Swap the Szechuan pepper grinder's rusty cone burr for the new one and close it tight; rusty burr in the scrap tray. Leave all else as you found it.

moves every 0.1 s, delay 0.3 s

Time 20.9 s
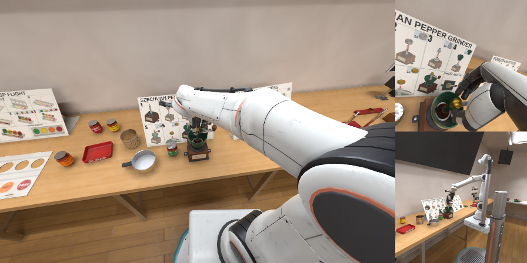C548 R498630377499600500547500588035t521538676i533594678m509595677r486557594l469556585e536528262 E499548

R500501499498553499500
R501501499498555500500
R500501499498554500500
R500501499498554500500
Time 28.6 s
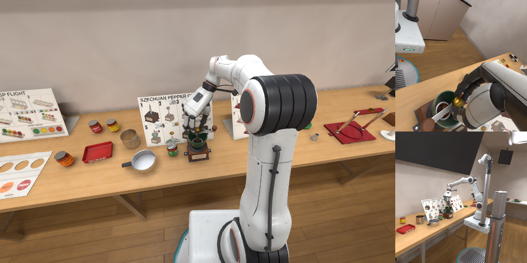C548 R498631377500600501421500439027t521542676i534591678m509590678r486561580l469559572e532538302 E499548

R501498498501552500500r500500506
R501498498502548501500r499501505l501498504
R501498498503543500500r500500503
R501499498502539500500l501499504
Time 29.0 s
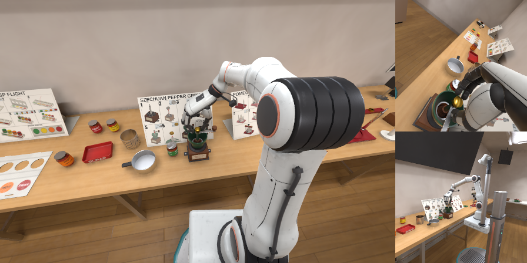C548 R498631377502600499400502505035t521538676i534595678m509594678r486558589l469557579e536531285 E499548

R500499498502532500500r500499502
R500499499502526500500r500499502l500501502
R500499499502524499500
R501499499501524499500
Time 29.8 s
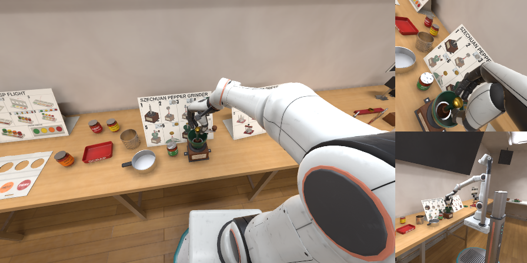C548 R498631377501600499445501584035t521538676i534595678m509594678r486557594l470556585e537528258 E499548

R500499499501518499500
R500499500500518499500
R501500500500518499500
R501500500500519499500
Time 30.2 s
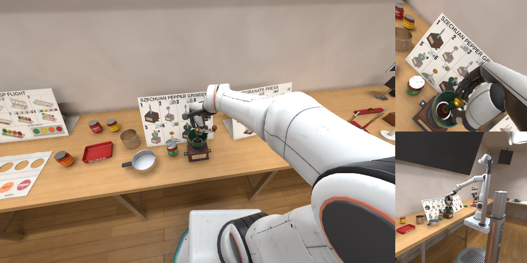C548 R498631377501600500467500594035t521538676i534595678m509594678r486557594l470556585e538528255 E499548

R501499499500520499500
R501499500500520498500
R501500500500520498500
R501500500500524499500
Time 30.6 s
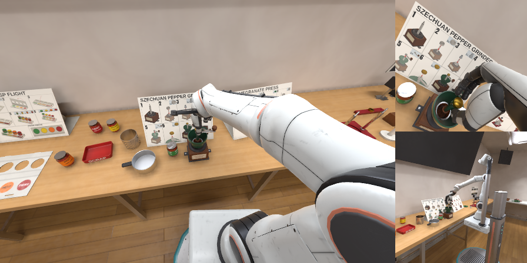C548 R498630377500600499499501600035t521538676i534595678m509594678r486557594l470556585e539528255 E499548

R501499499500533499500
R501499499500541499500
R500500500500546498500
R500501500499549498500
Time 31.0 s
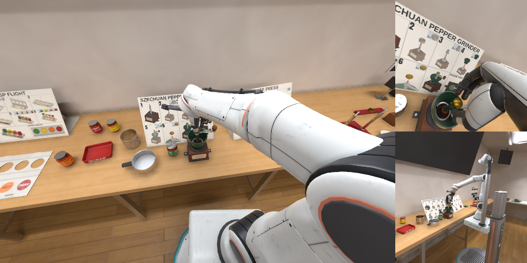C548 R498630377500600499537501593035t521538676i534595678m509594678r486557594l470556585e537528261 E499548

R500501500499552499500
R500501499498553499500
R500501499498554499500
R500501499498554499500
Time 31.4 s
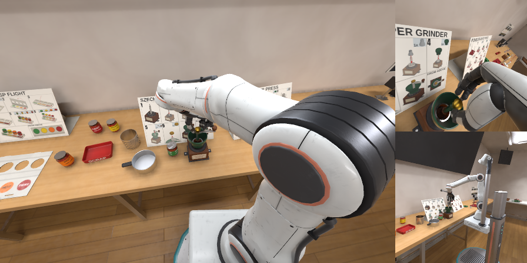C548 R498630377499600501590500544035t521538676i534595678m509594678r486557594l470556585e526530277 E499548

R501501499498555500500
R501501499498555501500
R500501499498554501500
R500501499499555501500
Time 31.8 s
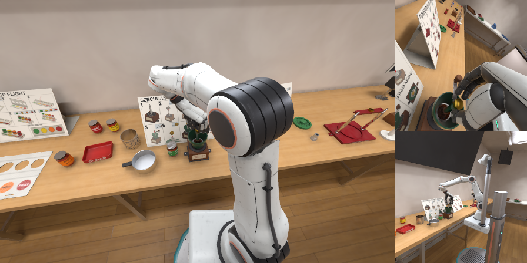C548 R498630377500600501597500474035t521538676i534595678m509594678r486557594l470556585e517536293 E499548

R500500498499554501500
R501499498499552501500
R501499499499550502500
R501499499500549502500
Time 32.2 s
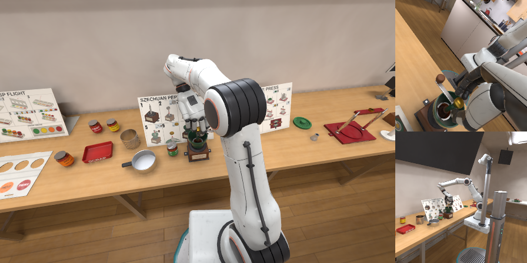C548 R498630376500600501538501407035t521538676i534595678m509594678r486557594l470556585e518545311 E499548

R501498498500541502500
R501497498500522502500
hold
hold
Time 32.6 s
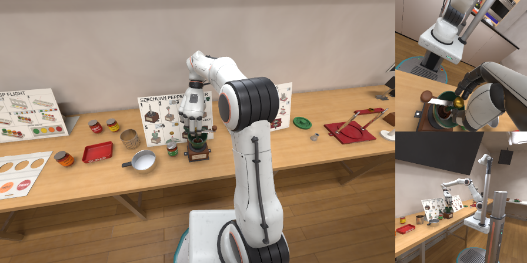C548 R498631376501600500469501405035t521538676i534595678m509594678r486557594l470556585e525544311 E499548

R500499499
hold
hold
R500499499
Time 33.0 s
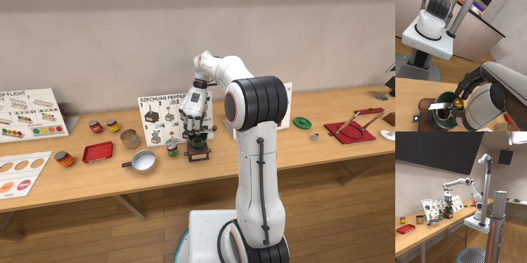C548 R498630376500600500464500407035t521538676i534595678m509594678r486557594l470556585e526544311 E499548

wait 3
R501499498t500503500i500497500m500496500
Rt500508500i500491500m500491500
Rt500510500i500489500m500490500
Rt501500500i499501500m500501500
R500500499t501504498i499502499m500501499r500500498l501500498
R501500500500497500500t501511496i499499498m500498497r500500496l501500496
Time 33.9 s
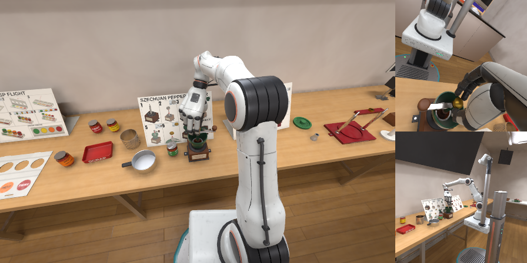C548 R498630376499600500464500407025t521542676i534589678m509588678r486557594l470556585e526543310 E499548

R501499500500481500500t501516495i499494498m500494497r500500496
R501499499500463500500r500500496l501501496
R500499498500453500500t501514497i499494499m500494499r500500496l501501496
R500499498500451499500r500500496
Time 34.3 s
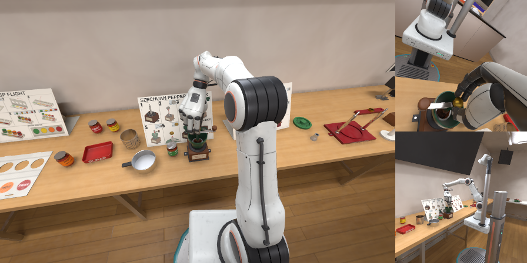C548 R498631377499600500469500405021t522546675i533588677m509587676r486557591l470556582e525544312 E499548

R501499498500450499500m500494498r500501496l500501497
R501499498500449498500t501516496i499493499m500493498r500501496l500501497
R502499499500449498500r499501496l500501497
R502499499500449499500r499501496l500501497
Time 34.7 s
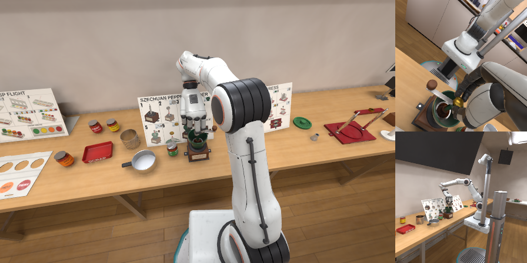C548 R498630376498600500538501407020t522546676i533588677m509586677r486557586l470557577e517545310 E499548

R503500499500449499500
R503500499501449499500
R503499499501449499500t501517495r500502499l500501499
R503499499501449500500
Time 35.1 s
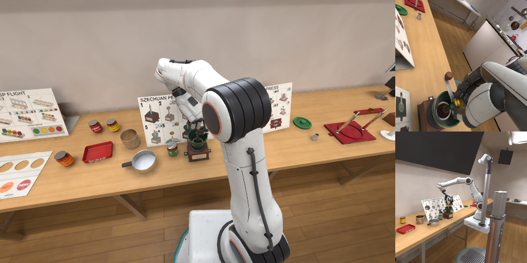C548 R498630377499600499592501460020t522545676i533587678m509586677r486558581l469558574e516538297 E499548

R503500500501449500500
R503500500501450500500t501518495r499502499
R503500500501450500500
R503500500501451501500
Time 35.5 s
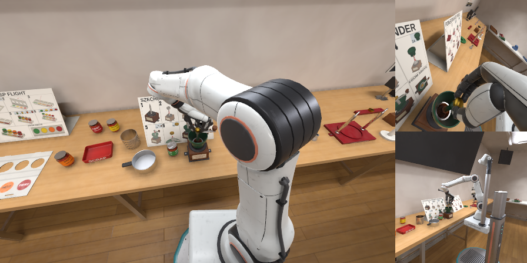C548 R498630377500600498593501536019t522545676i533586677m509585677r486560580l469559572e525530278 E499548

R503500500501457501500
R503500500501465501500
R502500500501469502500
R502500500501472502500
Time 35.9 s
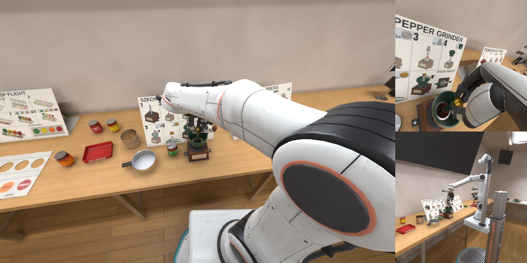C548 R498630377501600498552501585019t522545676i533586677m509584677r485561579l469560572e535528265 E499548

R502500500501477502500
R502500500501481501500
R502500500500483501500
R501500500500483501500
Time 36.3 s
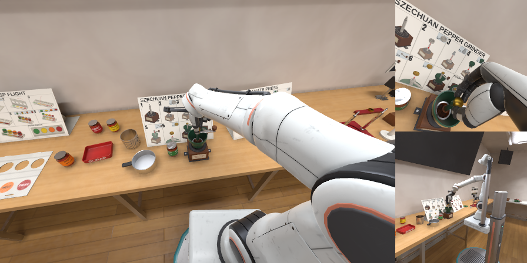C548 R498630377501600499501501600019t523545676i533587678m509585677r485561579l469560572e539528255 E499548

R501500501500482501500
R501500501500482502500
R501500501500482502500
R501500501500482501500
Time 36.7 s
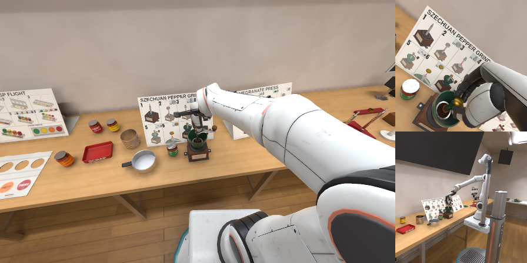C548 R498630377502600500474501597019t523546676i533587678m509585677r485561579l469560572e539528255 E499548

R500500500500483501500t499517494m499496498
R500500500500483501500
R501499501500481501500
R500499501499477501500
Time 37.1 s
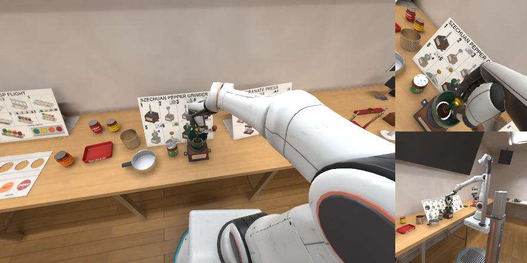C548 R498630377502600500449501586019t523546676i533587678m509585677r485561579l469560572e537528257 E499548

R500499501499473501500
R500499501499472502500
R500498501499468502500
R500498501499462501500
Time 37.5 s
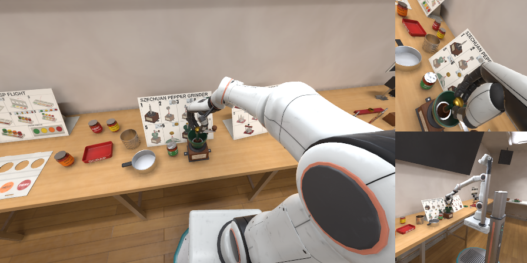C548 R498630377502600501424501565019t521546676i533587678m508585677r485561579l469560572e536528265 E499548

R500498501499456501500
R499498501499452501500
R499498501498450500500
R499498500498450500500
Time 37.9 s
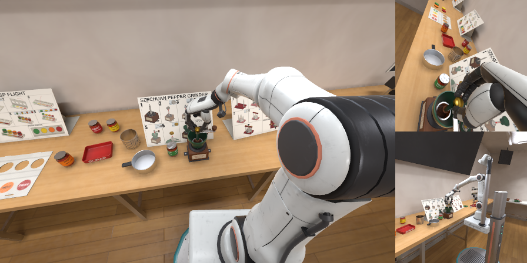C548 R498630377501600502403500526019t521546676i533587678m508585677r485561579l469560572e536529276 E499548

R499498500498456500500
R499498500498475500500
R499498500498492499500
Rt500516495i499492497
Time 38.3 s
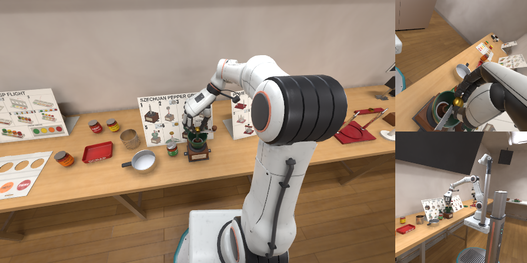C548 R498630376499600502416501446019t521546676i533587678m508585677r485561579l469560572e533537300 E499548

hold
R500498499t500510497i499495498m500497499
R500498499500501500500t500502500i500499500m500499500
Rt500499500i500501500m500501500
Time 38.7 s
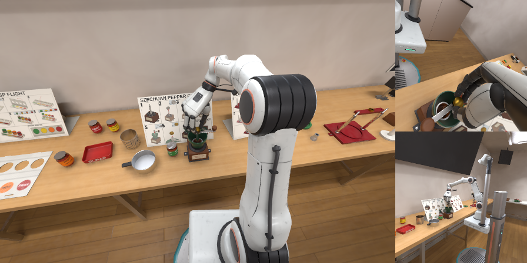C548 R498630377500600501424500435019t522546676i533587678m508585677r485561579l469560572e532538303 E499548

R500498499500501500500t500499500i500502501m500502500
R500498499500502500500t500499499i500502500m500502499
R501499499500502500500t500498500i500503500m500503500
R501499499500509500500t500496500i500505500m500506501r500499502l500499502
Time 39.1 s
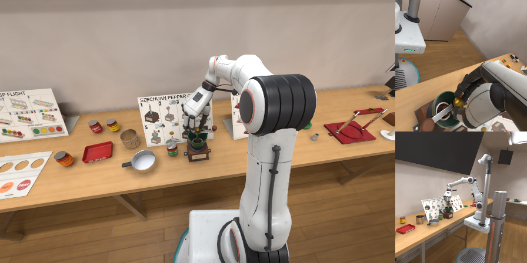C548 R498630377500600501424500435022t522544676i534589678m508586677r485561579l469560572e532538303 E499548

R501499499500527500500t500495500r500500505l500500505
R501498498500544500500t500497501m501504501r500498505l501498505
R502498498501551500500r500497509l501497508
R501498498502551500500
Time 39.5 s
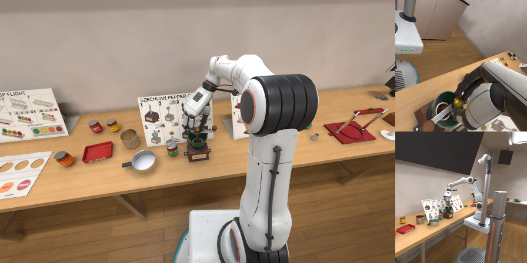C548 R498630377500600500417500445030t521541676i533593678m508591677r485560581l468559573e533536299 E499548

R501499498502548500500m500501500r500501505l500500504
R501499498502543500500r500500503l501500502
R501499499503538500500l501500502
R501498499503532500500r500499502
